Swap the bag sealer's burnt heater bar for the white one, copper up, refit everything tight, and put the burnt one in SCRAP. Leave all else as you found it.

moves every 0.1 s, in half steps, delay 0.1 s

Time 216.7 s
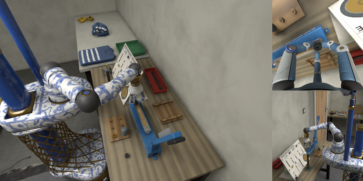C544 R496693428500600501565500576029t500478646i519511646m480510646e448620362

R500498500498398500500e503500503
R500498500500398500500e500502500
R500500500500398500500t500499500e500502500
R500500500498398500500m500500501e500506498
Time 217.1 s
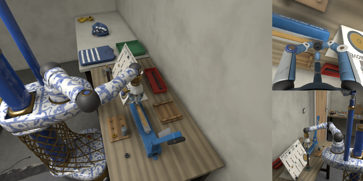C544 R496692428500600501483499599031t500477646i520512647m480512646e448621362

R500498500498398500500
R500500500500398500500e500502500
R500500500500400500500
R500500500500400500500e500504500
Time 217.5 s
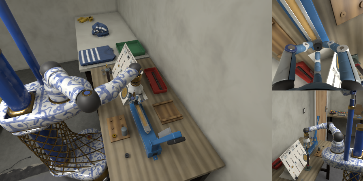C544 R496693428500600500418500558032t500476646i520512647m479512647e449621362

R500502500500398500500
R500502500500398498500e497502497
R500502500500398498500e497506497
R498502500498398500500
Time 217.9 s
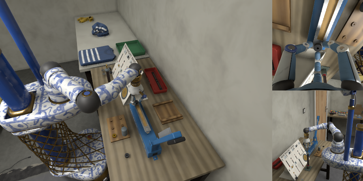C544 R496693428500600500401500484032t500476646i520512647m479512647e448622362

R500502500498406500500e503502503
R500500500500442500500
hold
R500500500500498500500
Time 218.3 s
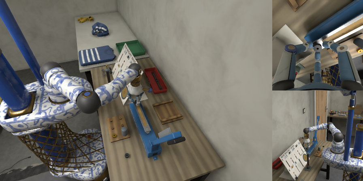C544 R496693428500600500430500428032t500476646i520512647m479512647e448622362

hold
Rt500502501i497498500m503498500
Rt500504501i495497500m505497500
R498500500500502500500t500504501m505497500
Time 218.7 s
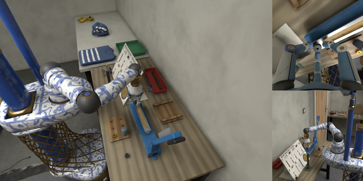C544 R496693428500600500431500427031t500476646i520512647m480511647e449622362

R500500500500504500500t500503499i498499499m502499499
R500500500500506500500t500503498i496497497m505497497
R500502500500514500500t500508496i490494494m511494494
R500502500500528500500t500506497i491495496m510494495
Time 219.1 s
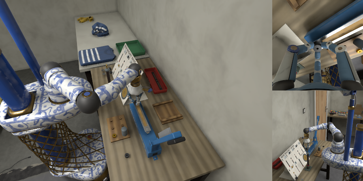C544 R496694428500600500429500429023t500480646i517510646m483510647e449622362

R500500500500558500500t500507497i490495496m511494495e500502500
R500500500502586500500t500507497i489495495m511493494e500508500
R500498500502598500500t500508497i488495494m511492494
R502500500500600500500t500509496i486494493m513491493e503498503
